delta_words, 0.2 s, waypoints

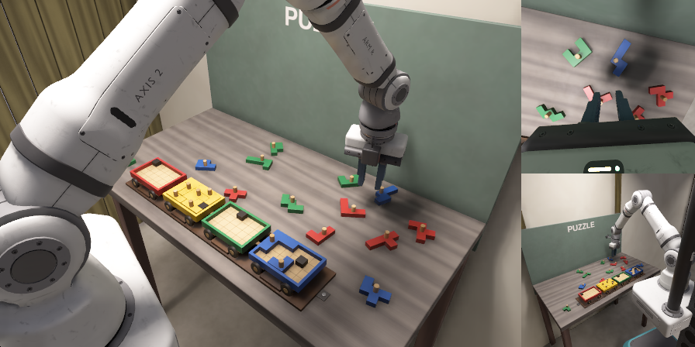R 216 511 673, 3 100 8, 90 1 -44, 25. Base. Camera 589, -2 58 81, 100 3 0

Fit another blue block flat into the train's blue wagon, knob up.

R right 37 down 23 away 36 tipaway 1 ccw 6 tipright 1 B500500500
